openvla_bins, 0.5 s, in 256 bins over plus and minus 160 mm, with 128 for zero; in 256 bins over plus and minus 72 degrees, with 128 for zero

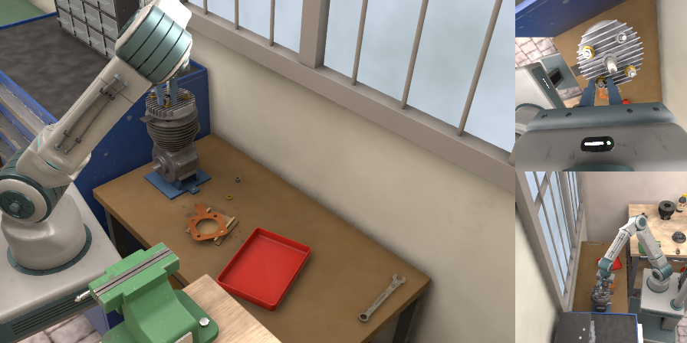R -217 -175 1298, -3 79 62, 90 -25 35, 22. Base. Camera 943, 2 -79 -61

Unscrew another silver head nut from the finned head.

128 128 128 125 210 192 50 128 128 128
